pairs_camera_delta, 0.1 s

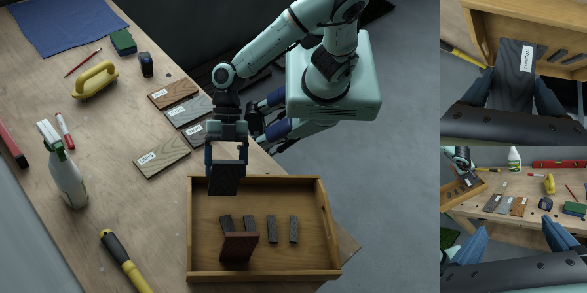R 53 -508 1179, -49 86 -9, -86 -47 20, 94. L 13 60 923, -3 100 6, 99 2 10, 72. Camera 911, 10 -58 -81

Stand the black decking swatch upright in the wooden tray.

R: position x=+0 y=+0 z=+0 | L: position x=-2 y=+14 z=+19 grip=-10
